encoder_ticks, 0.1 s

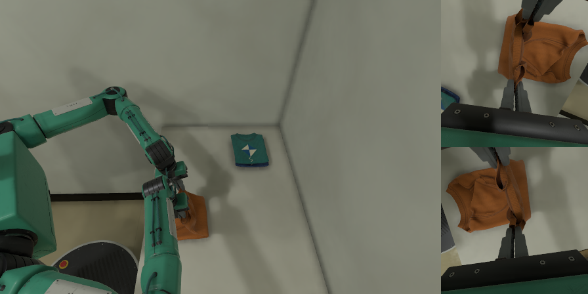R joints 110 46 -113 124 80 -73 12, 526 -188 165, 28 -2 -96, 88 -38 27, 4. L joints 89 14 -88 98 76 -80 -26, 571 -78 166, 23 -18 -96, -90 34 -28, 4. Torso joints 608. Base. Camera 403 -634 1018, 36 58 -73, 87 -49 4
3297,2566,760,3458,2953,1221,2185,4,3055,2205,1043,3168,2911,1137,1755,4,608,0,0,2048

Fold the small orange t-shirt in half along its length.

3296,2562,758,3463,2945,1220,2199,0,3054,2207,1039,3176,2903,1138,1762,0,607,0,0,2048
